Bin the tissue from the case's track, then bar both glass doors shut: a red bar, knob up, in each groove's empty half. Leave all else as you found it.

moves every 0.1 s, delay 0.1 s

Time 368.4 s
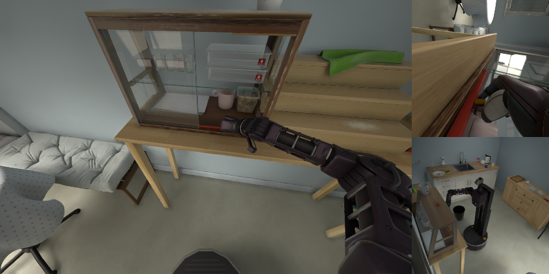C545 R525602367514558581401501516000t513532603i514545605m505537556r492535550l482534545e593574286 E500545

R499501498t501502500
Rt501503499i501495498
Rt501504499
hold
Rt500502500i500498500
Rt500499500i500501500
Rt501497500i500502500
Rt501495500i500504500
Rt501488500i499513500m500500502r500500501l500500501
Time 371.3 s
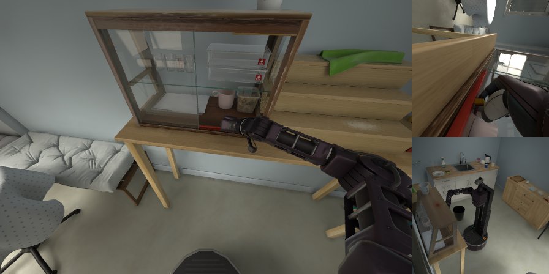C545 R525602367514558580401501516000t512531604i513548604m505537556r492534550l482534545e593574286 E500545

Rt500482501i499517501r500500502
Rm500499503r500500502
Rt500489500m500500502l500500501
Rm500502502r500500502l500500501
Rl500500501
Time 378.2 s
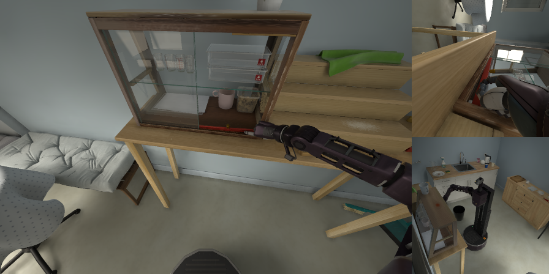C545 R558604360514559580402496520000t527565579i524592602m504534554r492532549l482532545e609566267 E500545

hold
hold
R500501501l499500502
R499500499
R499500498
R498500497l499499501
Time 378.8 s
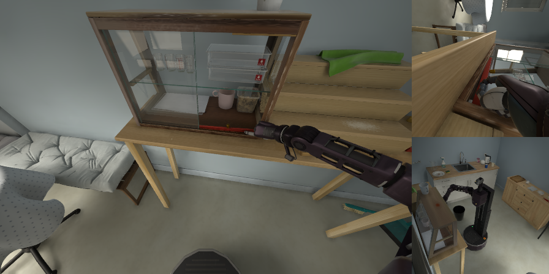C545 R558603359514559580402496520000t527565579i524592602m504534554r492532550l482532546e609566266 E500545

R498500495
R497499494
R498499495499500500500l500500499
R498499497
hold
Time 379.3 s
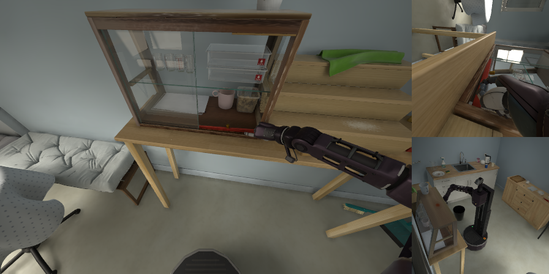C545 R557603357514560579402496520000t527565579i524592602m504534554r492532550l481531546e609566264 E500545

hold
hold
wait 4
R490500501
R481500502
R477501503
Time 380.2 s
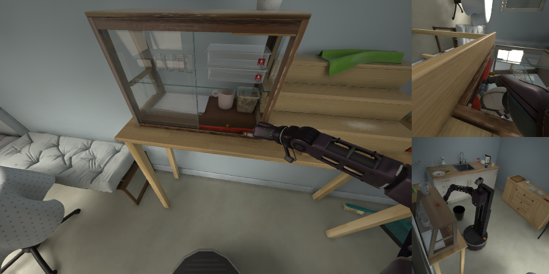C545 R555603358514560579402496520000t527565579i524592602m504534554r492532550l481531546e609566265 E500545

R479501503
R486501504
R493501505
R498500505
R500499504
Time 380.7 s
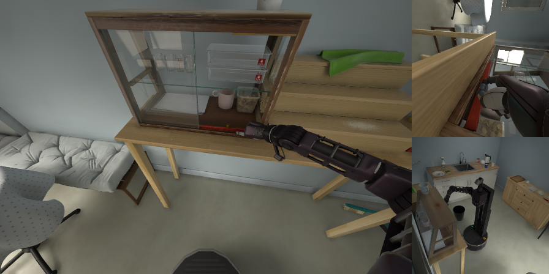C545 R548604360514560579402496520000t527565579i524592602m504534554r492532550l481531546e606569270 E500545

R499499503
R499499502
R500500502
R500500502
Re500495502
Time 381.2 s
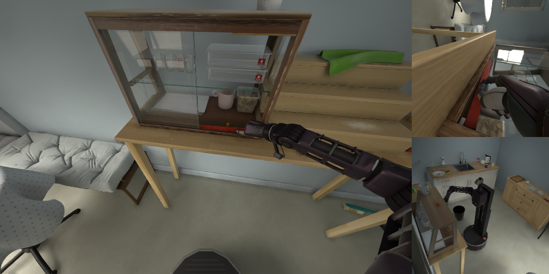C545 R549604362514560579402496520000t527565579i524592602m504534554r492532550l481531546e605569271 E500545

R498499500
hold
hold
hold
hold
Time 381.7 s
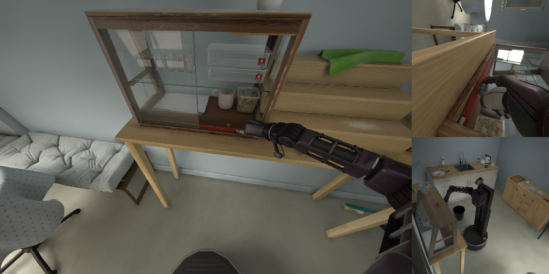C545 R549604362514560579402496520000t527565579i524592602m504534554r492532550l481531546e605568272 E500545

R498499494
R496497488
R494493484502499501500
R491489483504497502500
R488486483505496503500
R488485484505495504500
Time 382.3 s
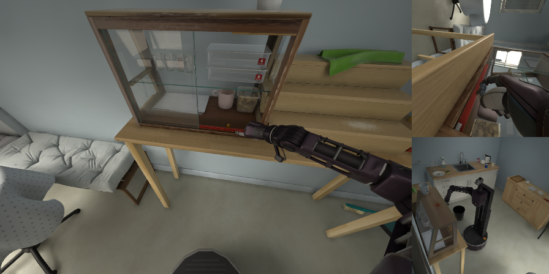C545 R547601357512558580402494518000t527565579i524592602m504534554r492532550l481531546e607568268 E500545

R491490489504496503500
hold
R498499499
hold
hold
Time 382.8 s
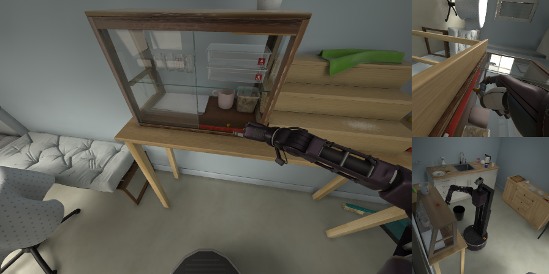C545 R543597353506554584401490513000t527565579i524592602m504534554r492532550l481531546e609568266 E500545

R479497504501499501500
R459495508502497502500
R448494511502497502500
R447495511503497502500
R448494510503496503500
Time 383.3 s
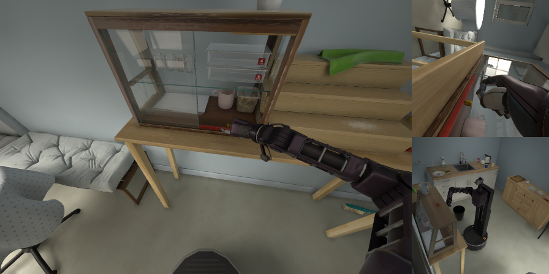C545 R528595356502552585401487510000t527565579i524592602m504534554r492532550l481531546e603573274 E500545

R449494509503496503500
R448493509503496503500
R448494509503496503500
R447494509503496503500
R448494509503497502500
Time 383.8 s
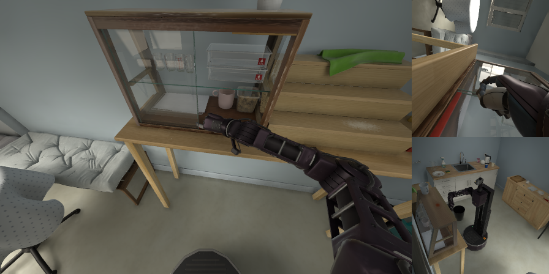C545 R502593362493548587402482502000t527565579i524592602m504534554r492532550l481531546e587581289 E500545

R449494509503497502500
R449493509503496503500
R451494510503496503500
R456495512503497502500
R470496517502498501500
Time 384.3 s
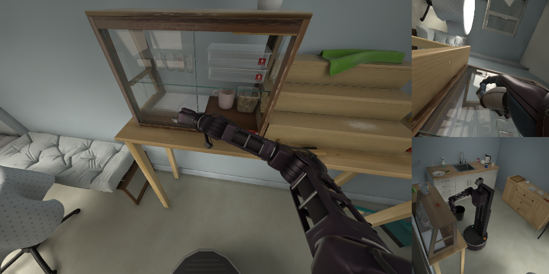C545 R477590368486544589403478496000t527565579i524592602m504534554r492532550l481531546e566585300 E500545

R484498521
R495499519
R500500514
R502499510
R503499509
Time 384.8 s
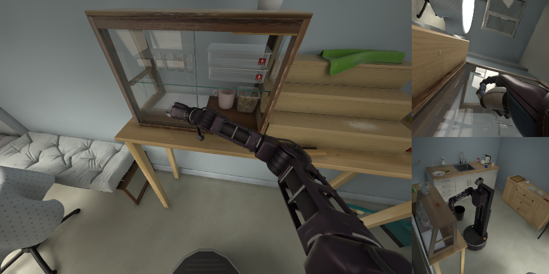C545 R471589376484542589403477494000t527565579i524592602m504534554r491532549l481531546e557581304 E500545

R508499509l501500500
R512500508
R516501506
R519502506r501500499l500501500
R523502504
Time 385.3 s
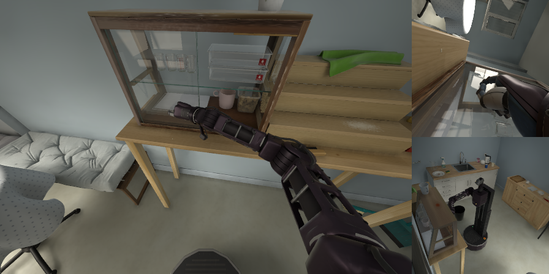C545 R475588377484541590403478493000t527565579i524592602m504534554r491532550l482531546e560580305 E500545

R527502503
R530502503498501501500
R532502502r501499498
R533502502
R533502502l500499500
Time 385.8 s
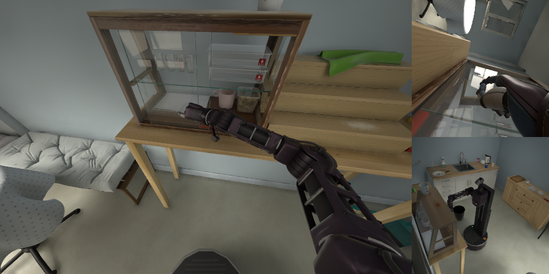C545 R486588375484540590403477493000t527565579i524592602m504534554r492532550l482532546e570579302 E500545

R533503502
R533503502
R533503502r500500499
R533502502
R533502502l500500501
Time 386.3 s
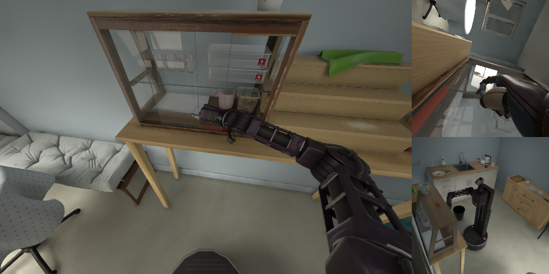C545 R501588372484540590403477493000t527565579i524592602m504534554r492531549l482531546e582576296 E500545

R532502502
R532502502
R532502502
R533502502
R532502502
